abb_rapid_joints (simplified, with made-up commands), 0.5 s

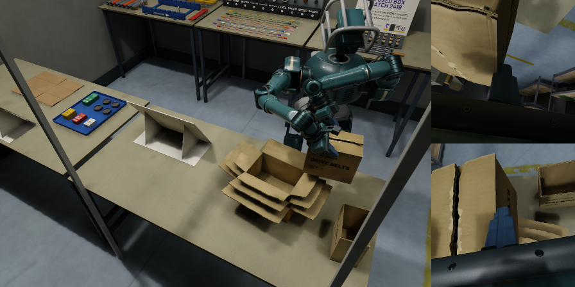R joints 100 20 -78 52 -54 88 -47, 571 -35 363, -11 67 -73, 99 -1 -16, 0. L joints 132 -13 -111 74 -69 110 -32, 432 -11 362, 29 61 -73, -95 28 -14, 0. Torso joints 334. Base. Camera 1412 -269 1170, -70 -18 -69, -21 98 -4
T_ROB_R: MoveAbsJ [99.7,19.7,-77.5,52.3,-53.9,87.8,-46.7], v10, fine, tool0;
T_ROB_R: g_MoveTo 0.0;
T_ROB_L: MoveAbsJ [132.3,-12.9,-111.1,74.4,-69.4,109.7,-31.8], v10, fine, tool0;
T_ROB_L: g_MoveTo 0.0;
Set_torso [333.9];
Set_base [0.0,0.0,0.0];

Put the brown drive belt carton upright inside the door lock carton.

T_ROB_R: MoveAbsJ [99.4,19.4,-77.3,53.2,-52.8,88.8,-46.6], v20, fine, tool0;
T_ROB_R: g_MoveTo 0.4;
T_ROB_L: MoveAbsJ [132.3,-12.6,-111.3,74.4,-71.0,108.3,-32.2], v20, fine, tool0;
T_ROB_L: g_MoveTo 0.2;
Set_base [1.6,-3.1,-0.6];
